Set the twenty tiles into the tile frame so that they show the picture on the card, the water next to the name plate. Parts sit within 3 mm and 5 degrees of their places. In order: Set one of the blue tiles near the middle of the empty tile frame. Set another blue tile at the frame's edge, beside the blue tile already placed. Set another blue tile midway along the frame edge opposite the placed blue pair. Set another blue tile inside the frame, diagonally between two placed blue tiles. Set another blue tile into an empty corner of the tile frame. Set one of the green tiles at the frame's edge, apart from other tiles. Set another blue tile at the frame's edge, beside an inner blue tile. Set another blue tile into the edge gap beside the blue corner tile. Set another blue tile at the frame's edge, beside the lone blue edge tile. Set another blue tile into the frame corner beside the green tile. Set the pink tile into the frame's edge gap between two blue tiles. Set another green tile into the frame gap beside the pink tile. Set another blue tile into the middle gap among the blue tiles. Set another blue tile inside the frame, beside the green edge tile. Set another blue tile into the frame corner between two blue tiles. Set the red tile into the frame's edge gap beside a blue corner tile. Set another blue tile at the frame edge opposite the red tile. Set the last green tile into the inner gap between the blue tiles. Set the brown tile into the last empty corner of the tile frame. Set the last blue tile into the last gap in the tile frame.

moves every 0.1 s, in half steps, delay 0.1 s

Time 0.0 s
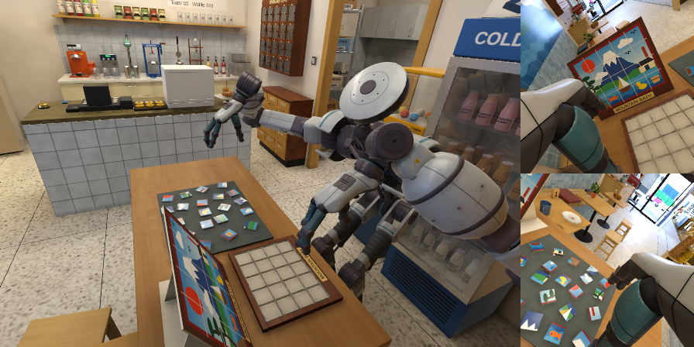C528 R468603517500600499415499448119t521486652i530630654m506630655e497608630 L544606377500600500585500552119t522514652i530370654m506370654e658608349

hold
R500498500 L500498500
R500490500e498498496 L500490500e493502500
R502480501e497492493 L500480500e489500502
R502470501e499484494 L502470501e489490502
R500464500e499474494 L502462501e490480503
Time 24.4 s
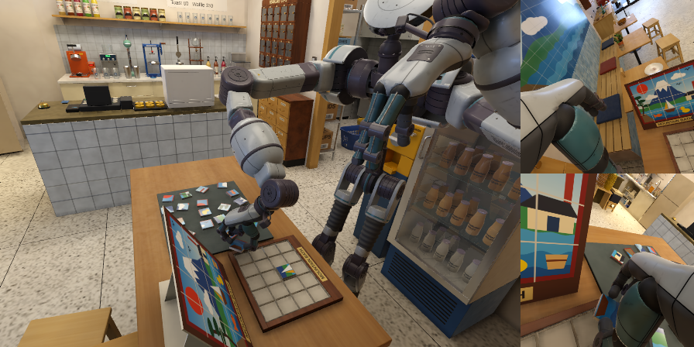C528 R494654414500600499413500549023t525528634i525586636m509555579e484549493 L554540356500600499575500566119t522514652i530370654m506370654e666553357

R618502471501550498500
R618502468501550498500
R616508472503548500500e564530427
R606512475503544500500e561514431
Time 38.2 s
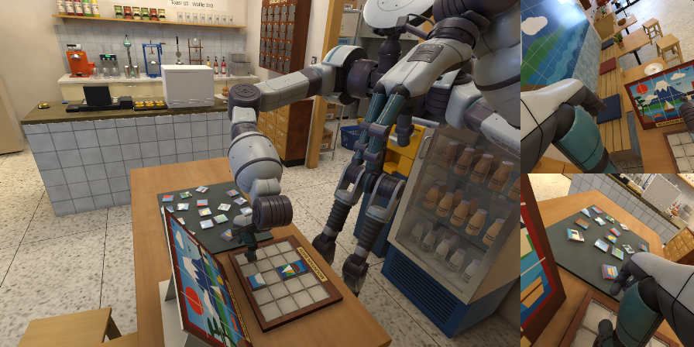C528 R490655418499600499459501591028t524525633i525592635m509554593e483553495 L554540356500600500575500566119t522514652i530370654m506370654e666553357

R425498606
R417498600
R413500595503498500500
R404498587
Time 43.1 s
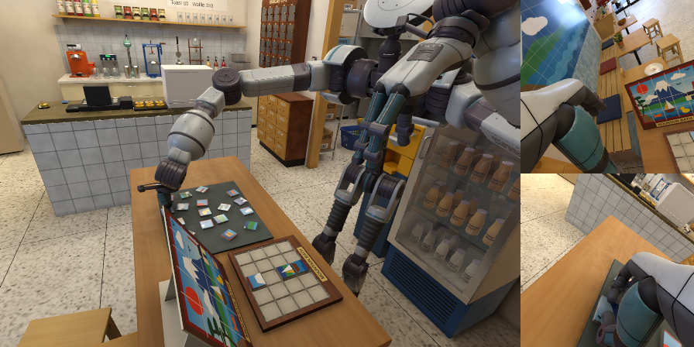C528 R413663472500600500457500590005t524540633i527575635m509554592e469553535 L555540356500600499575500566119t522514652i530370654m506370654e666553357

R501492498t500492501i499511501
R501484498t500489500i498516500
R498478499t500489500i498513499
R500482500t500490501
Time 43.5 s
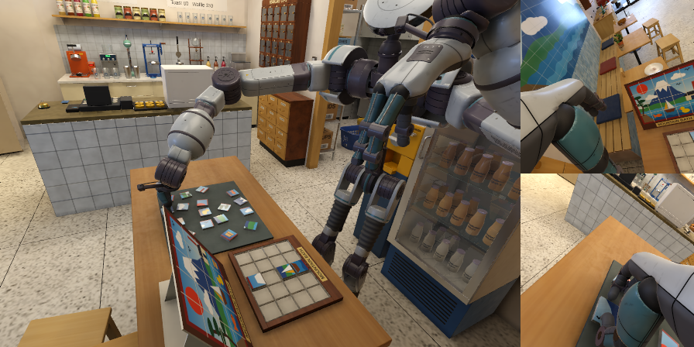C528 R413660471500600500457500590019t524532633i525587635m509555592e468551536 L554540356500600500575500566119t522514652i530370654m506370654e666553357

R502490501t500494500i500503500
hold
hold
hold
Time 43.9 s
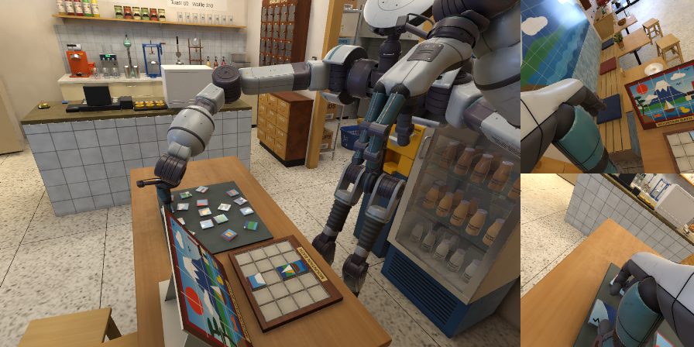C528 R413658472500600500457500590029t524524633i525592635m509555592e468550537 L554540356500600500575500566119t522514652i530370654m506370654e666553357

R501500498
hold
R502500497500498500500
R502502497
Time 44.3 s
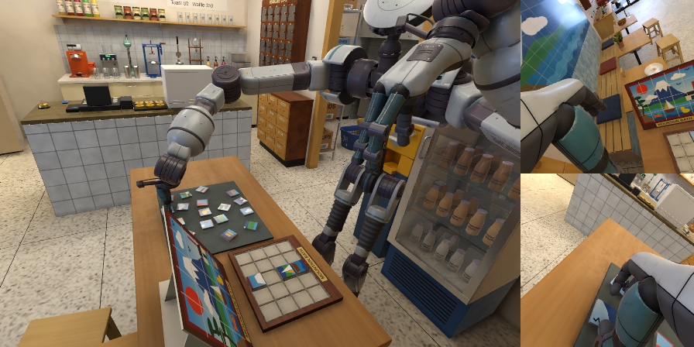C528 R413658471500600500457500590029t524524633i525592635m509555592e468550536 L554540356500600499575500566119t522514652i530370654m506370654e666553357

hold
hold
R498500499
hold
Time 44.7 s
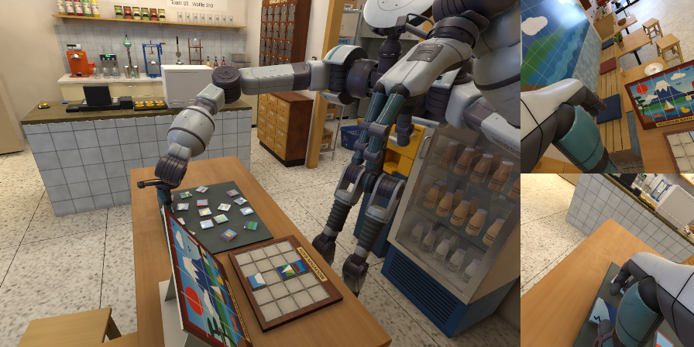C528 R413659471500600500456500590029t524524633i525592635m509555592e468550536 L554540356500600499575500566119t522514652i530370654m506370654e666553357

hold
hold
R500510500
R501520498
R501520498
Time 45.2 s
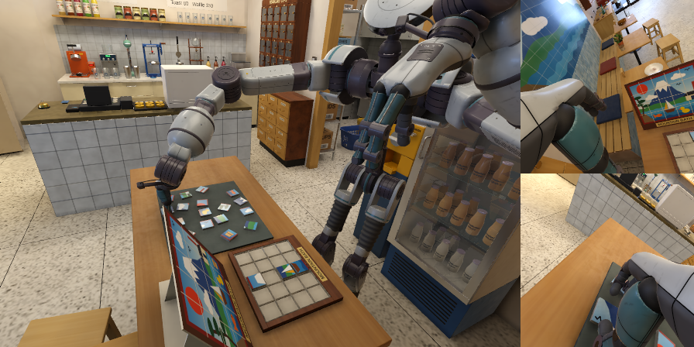C528 R413661471500600500456500590029t524524633i525592635m509555592e468551535 L554540356500600499575500566119t522514652i530370654m506370654e666553357

R500514500t500501500i500498500
R499510502t500504500i500495500
R499508502t500505500
R500504500t500505500i500495500
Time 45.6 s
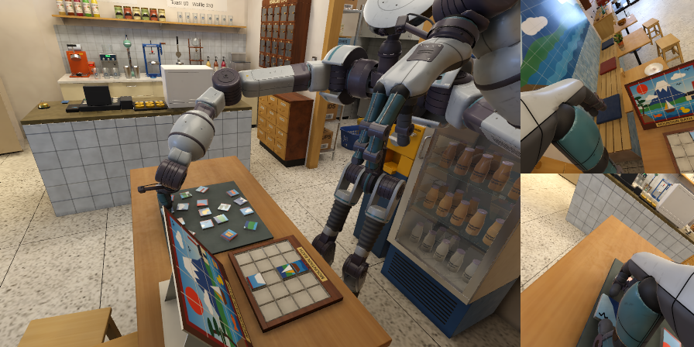C528 R413663471500600500456500590024t524527633i525588635m509555592e469553535 L554540356500600499575500566119t522514652i530370654m506370654e666553357

Ri501495500
Rt500500499i500498499
Rt500504498i501494498m500500498
Rt501510497i502490496m500499496
Rt501512497i502488496
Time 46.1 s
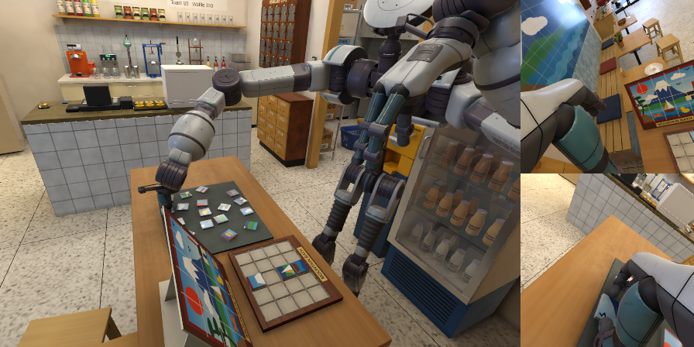C528 R413663471500600500456500590022t524528633i525587635m509554591e469553535 L554540356500600500575500566119t522514652i530370654m506370654e666553357

R500498500t501513496i502487495m500500496
R500488500500498500500m500500496
R501478498m500500496
R510474497500504500500m500500496
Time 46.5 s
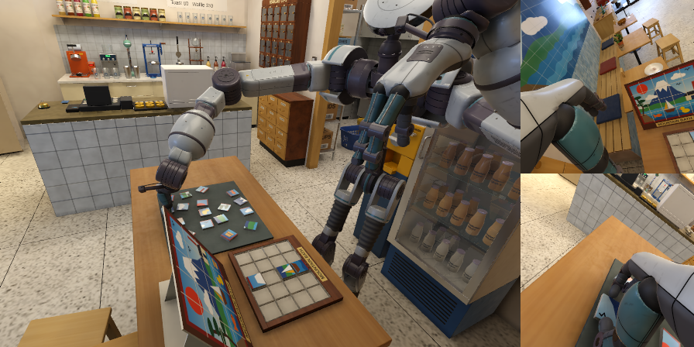C528 R413661470500600500456500590022t524528634i525587635m509554585e468551536 L554540356500600500575500566119t522514652i530370654m506370654e666553357

R527480492500510500500
R550482484500520500500m500500496
R572480475500530500500
R595484462501540498500
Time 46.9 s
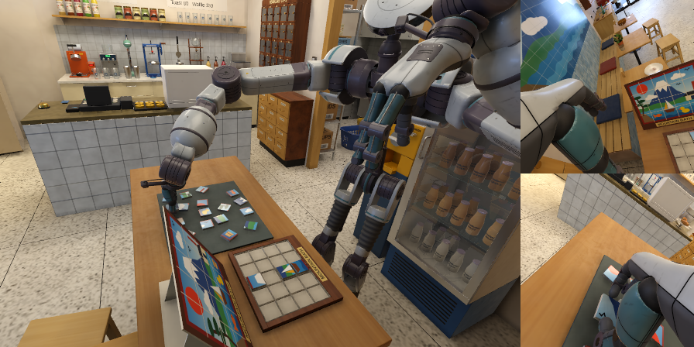C528 R426656466499600499472501596022t524528634i525587635m509554581e468550535 L554540356500600499575500566119t522514652i530370654m506370654e666553357

R613492455501548498500m500501498
R620496448501552498500
R619498442501552498500e514520449
R615498437502552497500
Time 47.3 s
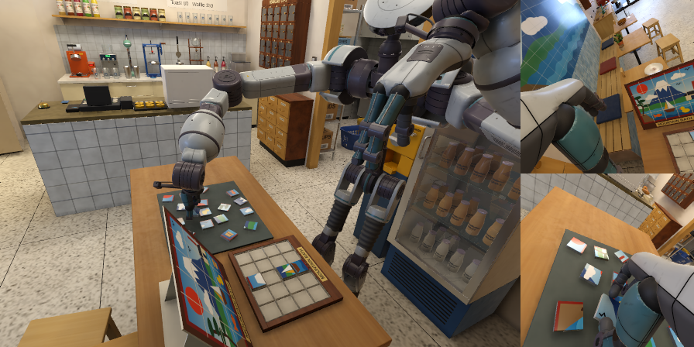C528 R448655457499600499505501600023t524528634i525587635m509555579e470554526 L554540356500600500575500566119t522514652i530370654m506370654e666553357

R616500433502552497500
R614500429500552497500
R609498425500554497500
R604498422500554497500
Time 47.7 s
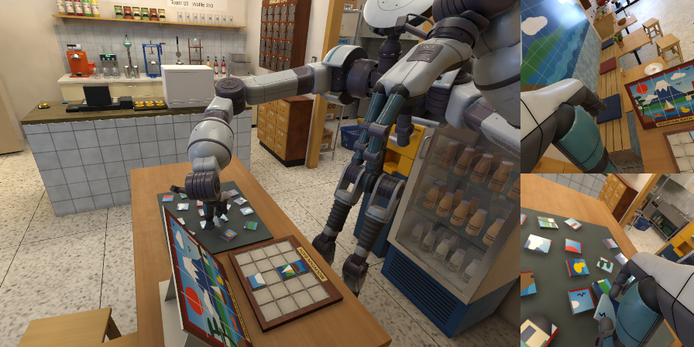C528 R472655442499600500543501590023t524528634i525587635m509555579e475560516 L554540356500600499575500566119t522514652i530370654m506370654e666553357

R603500416500552497500
R601502412500552497500e528524446
R596502409498552499500
R589506409498550499500
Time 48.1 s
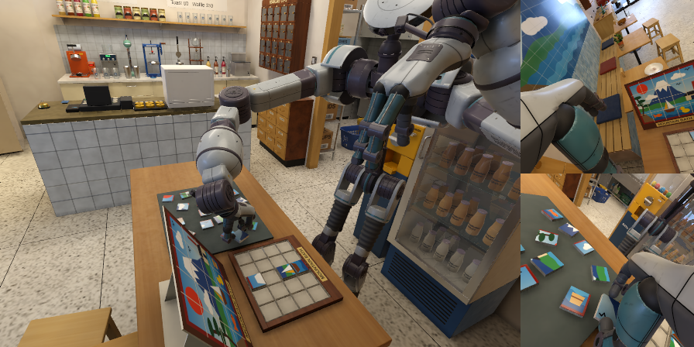C528 R493655423499600501574500568023t524528634i525587635m509555579e481565504 L554540356500600499575500566119t522514652i530370654m506370654e666553357

R581512413498546499500
R565516426498538499500
R549518444497530498500
R530514465497520498500
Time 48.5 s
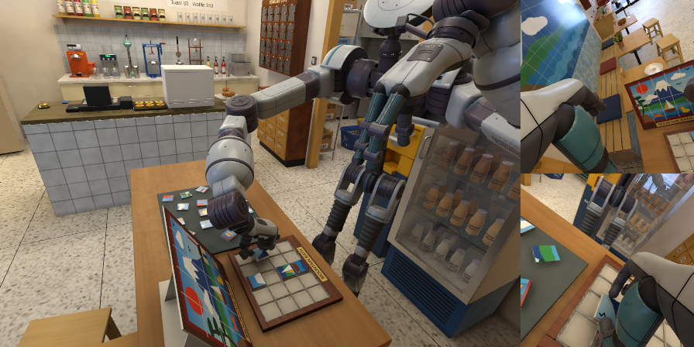C528 R507658408500600501590500544023t524528634i525587635m509555579e487570495 L555540356500600499575500566119t522514652i530370654m506370654e666553357

R515508479497510500500
R507504490497504500500
hold
R500500500
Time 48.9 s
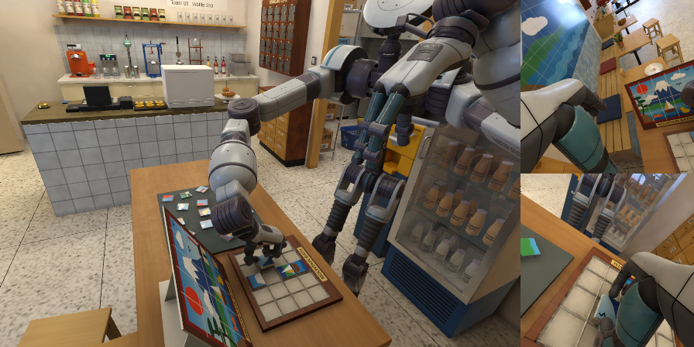C528 R509659405500600500592500540023t524528634i525587635m509555579e488572494 L554540356500600499575500566119t522514652i530370654m506370654e666553357

R498500499498500499500
R500500500
hold
R499506502
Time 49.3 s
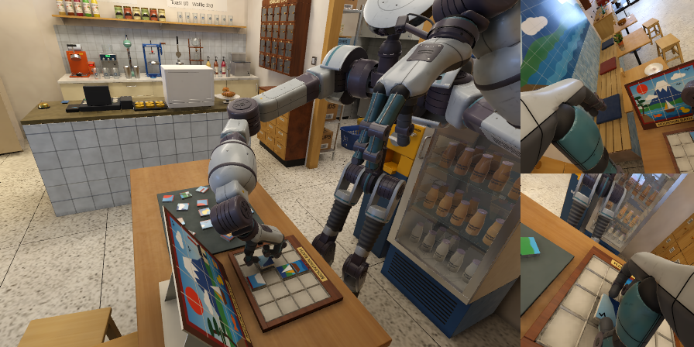C528 R509659405500600500592500540023t524528634i525587635m509555579e488572494 L554540356500600500575500566119t522514652i530370654m506370654e666553357

R497512500500502500500
R500512500
R500508500
R498506499
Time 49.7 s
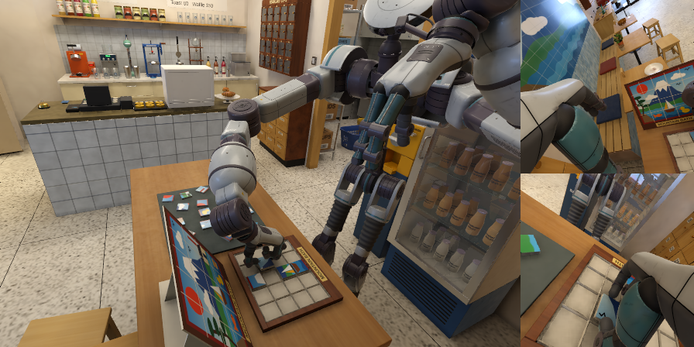C528 R509661405500600500592500539023t524528634i525587635m509555579e489573494 L554540356500600499575500566119t522514652i530370654m506370654e666553357

R500508500
R500506500
R500504500t501510497i501490497m500501500
R500504500t500503499i500497499m500501500
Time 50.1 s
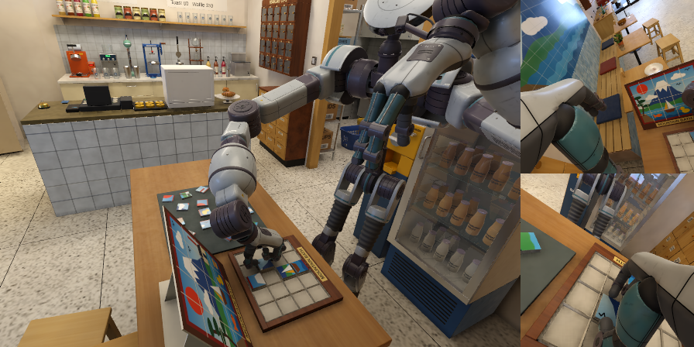C528 R509662405500600500592500539023t524528634i525587635m509555579e489573494 L554540356500600499575500566119t522514652i530370654m506370654e666553357

Rt500499500i500501500m500499500
Rm500499500
Rt500498500
Rt500497500i500503500m500500503
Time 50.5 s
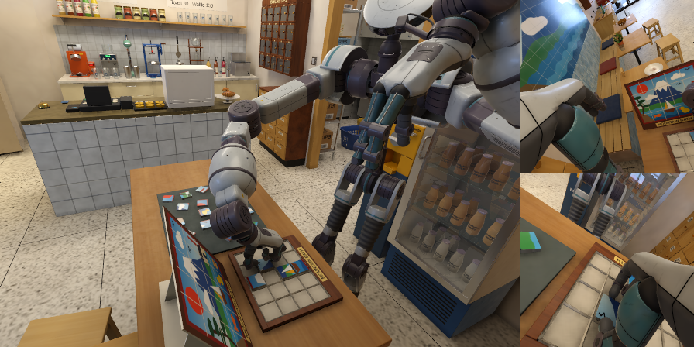C528 R509663405500600500592500539024t524527634i525588635m509555579e489574494 L554540356500600500575500566119t522514652i530370654m506370654e666553357

Rt500497500i500504500m500500507
Rm500500507
R500498500i499502500m500500508
R500490500m500500507
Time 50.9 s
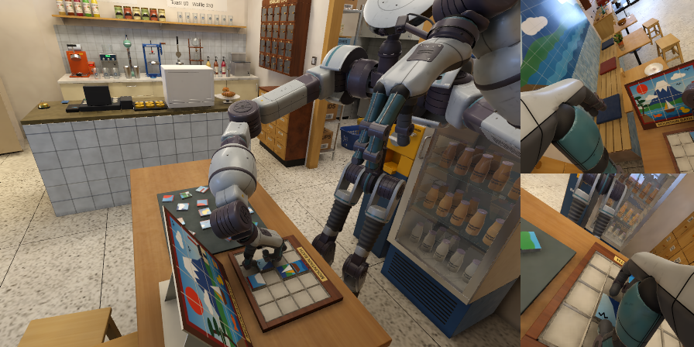C528 R509662405500600500592500539029t524524634i525592635m509554588e489574494 L554540356500600499575500566119t522514652i530370654m506370654e666553357

R499482502500498500500
R491480509500496500500m500500503
R482482519500492500500
R466482535500484500500
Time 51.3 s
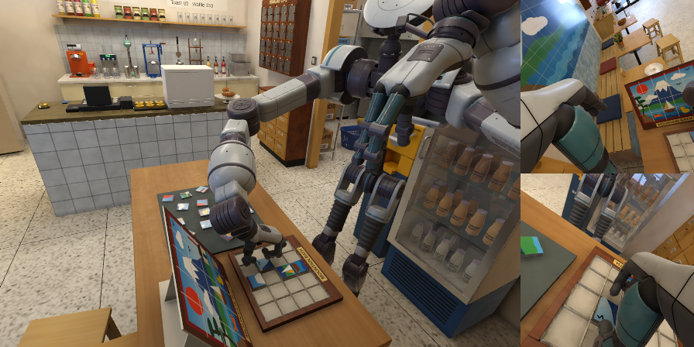C528 R506658408500600499590500543029t524524634i524592635m509554593e487571496 L555540356500600500575500566119t522514652i530370654m506370654e666553357

R451480551500476500500
R433484570501468498500
R421492584503462500500
R418502589502462501500
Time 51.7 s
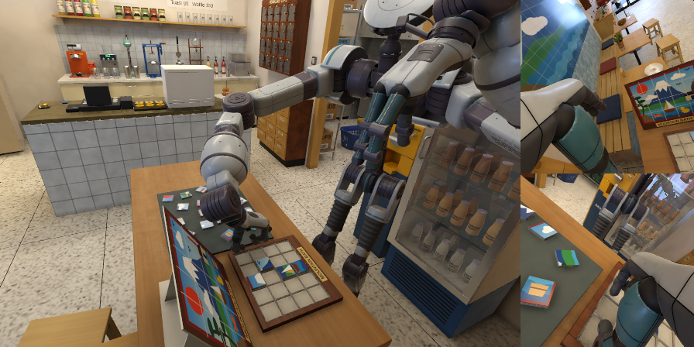C528 R494656421500600499579500561029t524524634i524592635m509554593e481567504 L554540356500600500575500566119t522514652i530370654m506370654e666553357

R424508583502464501500
R437514568503470500500e481484533
R453516550503476500500
R470512528502484501500
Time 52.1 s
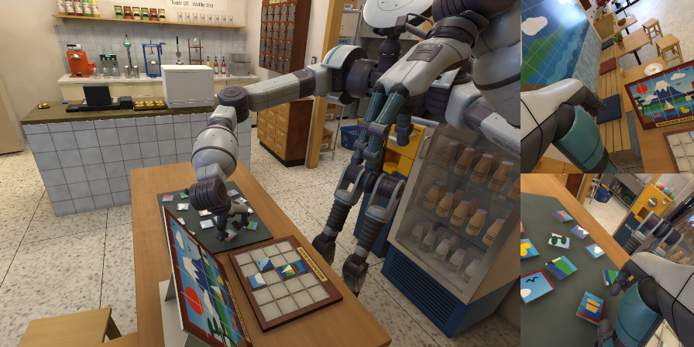C528 R480658436501600499563500578029t524524634i524592635m509554593e477564513 L554540356500600499575500566119t522514652i530370654m506370654e666553357

R484508516502492501500
hold
hold
hold
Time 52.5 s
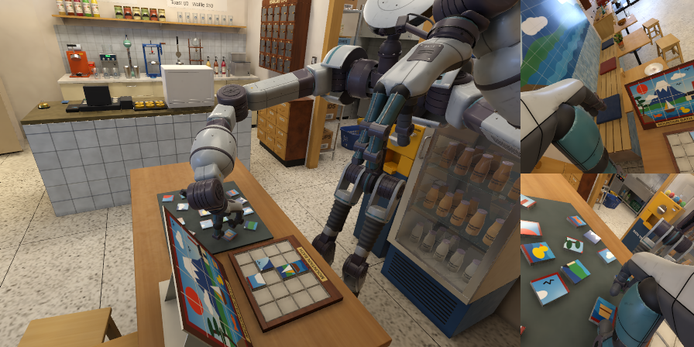C528 R478659438500600500560500580029t524524634i524592635m509554593e476564514 L554540356500600500575500566119t522514652i530370654m506370654e666553357

R499510502
R500518503
R502518501
R498512499t500501500i500498500
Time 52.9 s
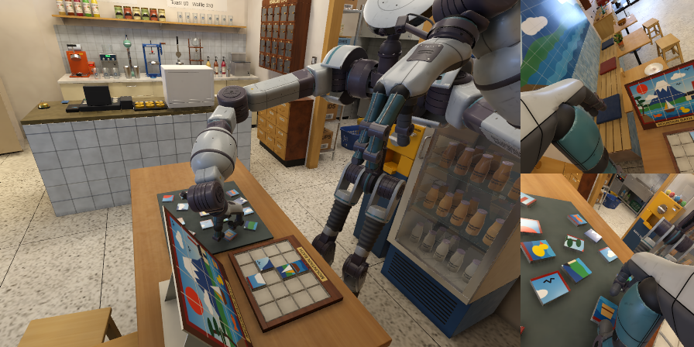C528 R478662438500600500560500580029t524524634i524592635m509554593e477566514 L554540356500600500575500566119t522514652i530370654m506370654e666553357

R498508499t500504500i501495500
R500508500t500505500
Rt500505500i501495500
R500502500t500504500i501495500
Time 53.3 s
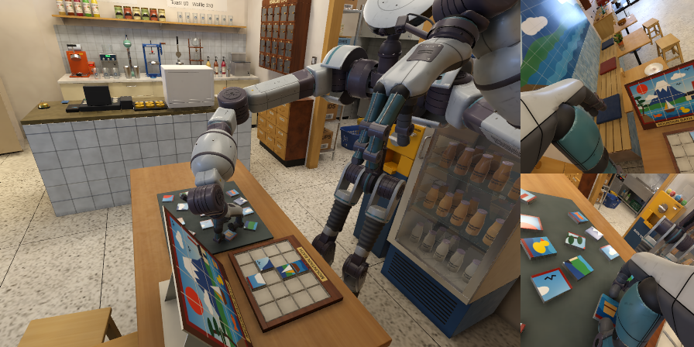C528 R478663438500600500560500580022t524528634i525587635m509554593e477566513 L554540356500600499575500566119t522514652i530370654m506370654e666553357

Rt500500499i500498499
Rt500505498i500494498m500500497
Rt501510496i502489495m500499496
Rt501512496i502488495
R500498500t501513496i502487495m500500496
R500490500m500500496
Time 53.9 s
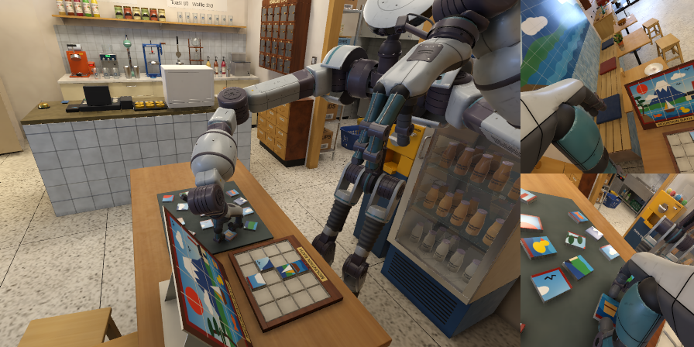C528 R478663438500600500560500580022t524528634i525587635m509554588e477566513 L554540356500600500575500566119t522514652i530370654m506370654e666553357

R500480500500498500500m500500496
R503480500500492500500m500500496
R511488498500484500500
R521490495500472500500m500500496
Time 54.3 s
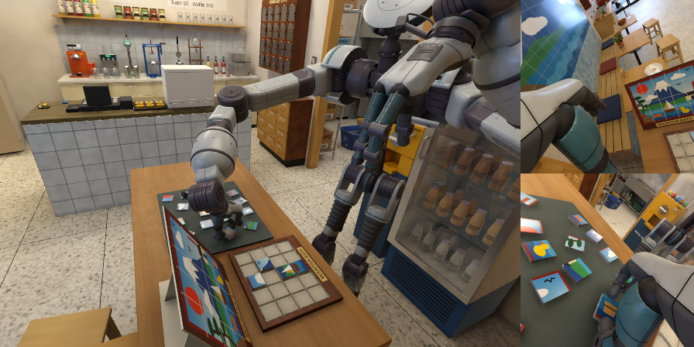C528 R479660438500600500557500582022t524528634i525587635m509554583e476564513 L554540356500600499575500566119t522514652i530370654m506370654e666553357

R527486492500460500500
R534484490500446500500
R541486490500438500500m500501498e507460463
R544488490502434501500e508446457
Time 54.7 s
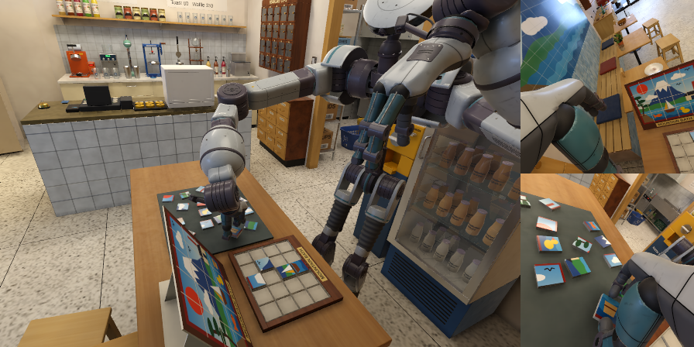C528 R486657436500600499521501598022t524528634i525587635m509554580e477559508 L554540356500600500575500566119t522514652i530370654m506370654e666553357

R542490488502434501500e511454461
R545496488501434498500e510470468
R544496490501434498500
R544496490500434500500
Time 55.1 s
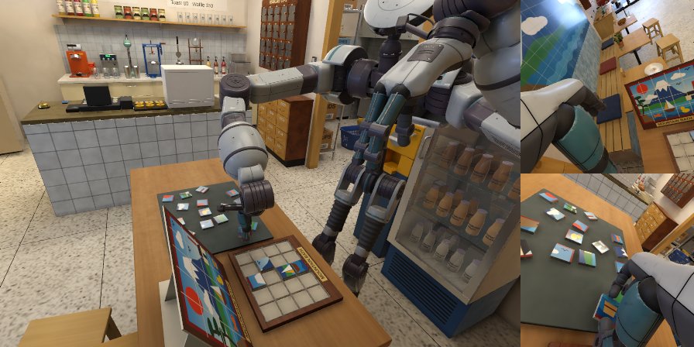C528 R496656434501600500471500596023t524528634i525587635m509555579e479551501 L554540356500600500575500566119t522514652i530370654m506370654e666553357

R544498490500434500500
R544498490500434500500
R544498490500434500500
R542500488500434500500
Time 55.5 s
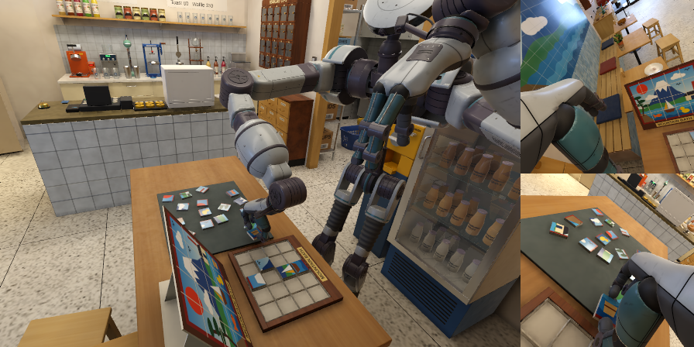C528 R504655432501600500433500574023t524528634i525587635m509555579e481546497 L554540356500600500575500566119t522514652i530370654m506370654e666553357

R542500488500434500500
R544502490500434500500e502488494
R544502490498434499500
R543506491498434499500
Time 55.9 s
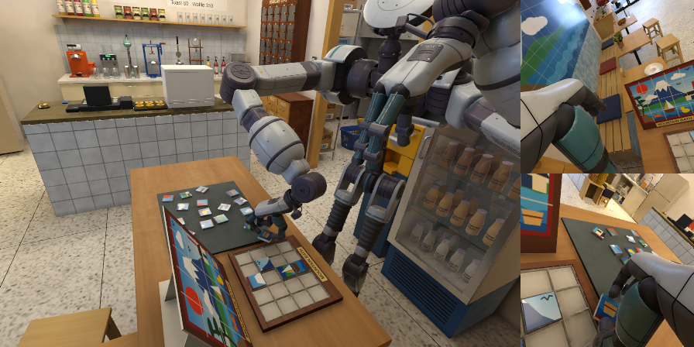C528 R514656429500600501405500533023t524528634i525587635m509555579e482542495 L554540356500600500575500566119t522514652i530370654m506370654e666554357

R541506490498436499500
R541510490498438499500
R540510489498440499500
R533510491498450499500
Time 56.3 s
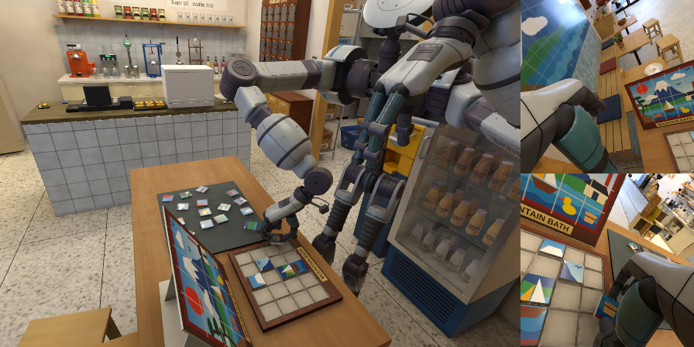C528 R524658427500600501402500480023t524528634i525587635m509555579e483538494 L554540356500600500575500566119t522514652i530370654m506370654e666553357

R523508495498462499500
R515506496498476499500
R508502499500488497500
hold
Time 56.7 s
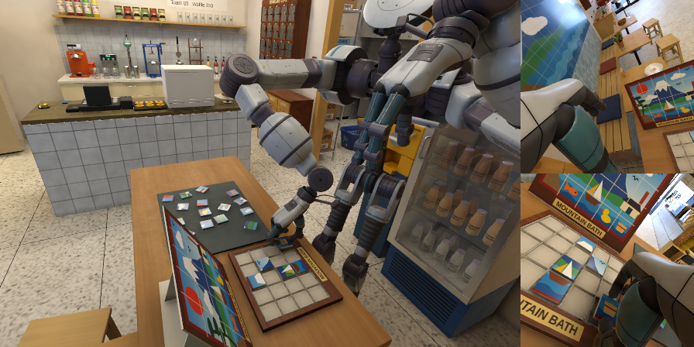C528 R528659426499600501408500460023t524528634i525587635m509555579e483536494 L554540356500600500575500566119t522514652i530370654m506370654e666553357

hold
hold
R501506498
R500512497500498500500
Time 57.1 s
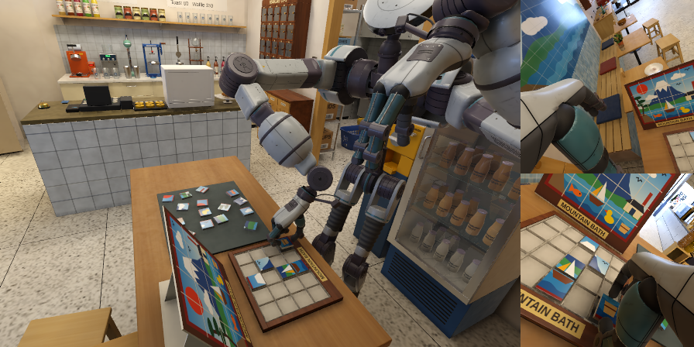C528 R528659426500600500408501460023t524528634i525587635m509555579e482536494 L554540356500600500575500566119t522514652i530370654m506370654e666553357

R501512498
R500508500
R500508500
R500508500
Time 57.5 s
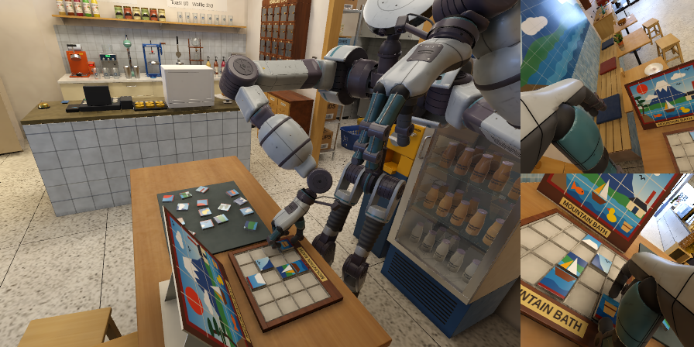C528 R528661425500600501409501459023t524528634i525587635m509555579e483538494 L554540356500600499575500566119t522514652i530370654m506370654e666553357

R500506500
R498504499t500510497i502490497m500501500
Rt500503499i501496499m500501500
R500502500t500499500i500501500m500499500
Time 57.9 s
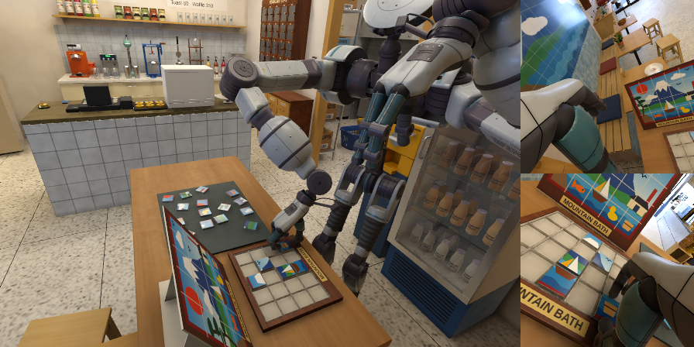C528 R528663425500600501409501459023t524528634i525587635m509556579e483539494 L554540356500600499575500566119t522514652i530370654m506370654e666553357

Rm500499500
Rt500498500i499502500
Rt500497500i499503500m500500503
Rt500497500i499505500m500500507
Rm500500507
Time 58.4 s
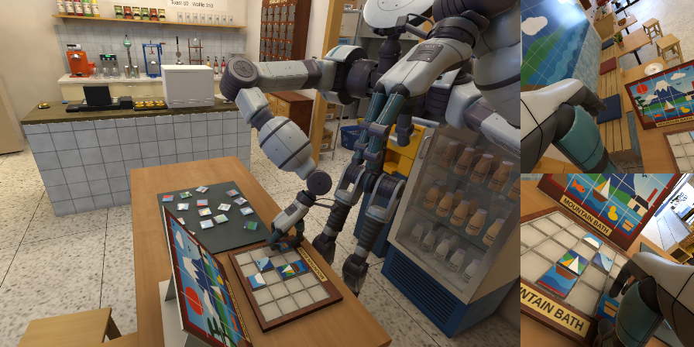C528 R528663425500600500409501459028t524524634i525591635m509554584e483539493 L554540356500600500575500566119t522514652i530370654m506370654e666553357

Ri500502500m500500508
R500490500m500500507
R499482502
R493480507499502502500m500500503
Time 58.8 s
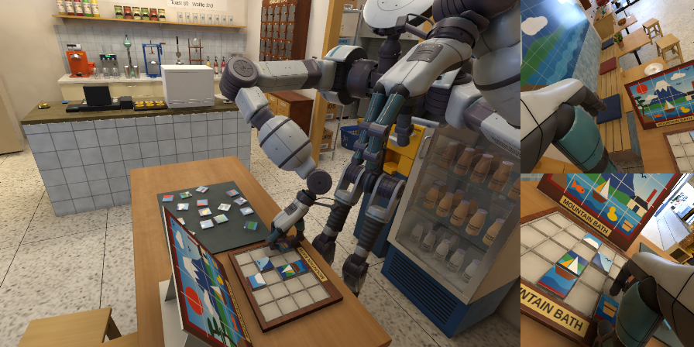C528 R528661425500600500409500459029t524524634i525592635m509554591e482537494 L554540356500600500575500566119t522514652i530370654m506370654e666553357

R484484516500506500500t500500499
R468482531500510500500e484478530
R450480546500516500500
R432482562500522500500
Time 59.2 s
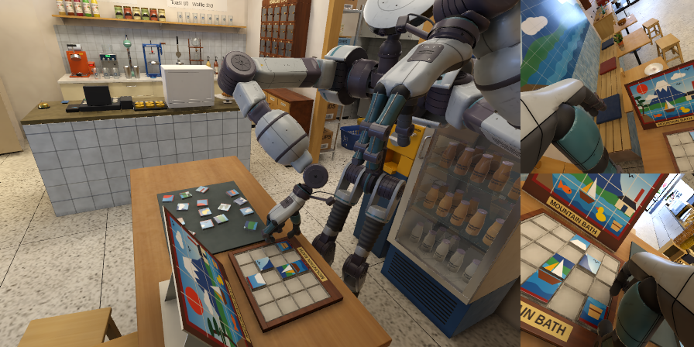C528 R521657431500600500406500466029t524524633i525592635m509554592e479533501 L555540356500600500575500566119t522514652i530370654m506370654e666553357

R420490575500526500500
R415496579500526500500
R415498579502528501500e472486585
R416498578502528501500e476484583
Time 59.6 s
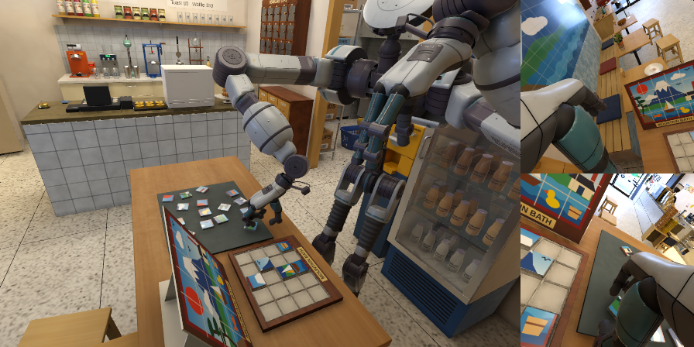C528 R503655448500600500401500485029t524524633i525592635m509554592e471531519 L554540356500600500575500566119t522514652i530370654m506370654e666553357

R416498578502528501500e478488587
R417502579501528498500e476520610
R417500576500526500500e478558641
R419506577502526501500e487576643
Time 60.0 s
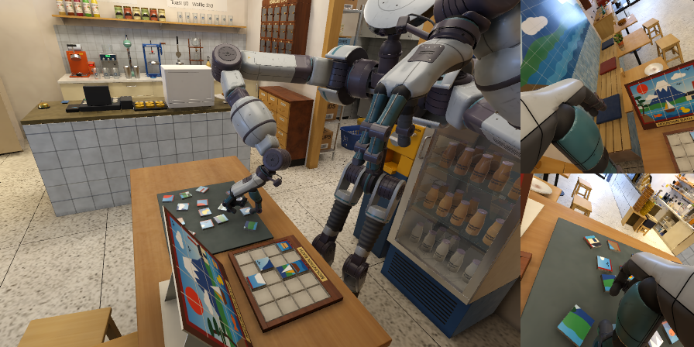C528 R486655464501600500400501505029t524524633i525592635m509554592e466535544 L555540355500600500575500566119t522514652i530370654m506370654e666553357

R422512572502524501500e498550611
R437516558499520502500
R455516539499516502500
R473514525502510501500
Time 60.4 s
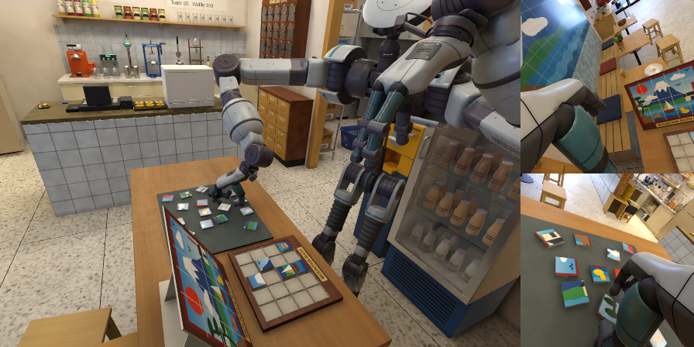C528 R471659478501600500402501522029t524524633i525592635m509554592e466542562 L554540356500600499575500566119t522514652i530370654m506370654e666553357

R485506514502504501500
R494502505
hold
hold
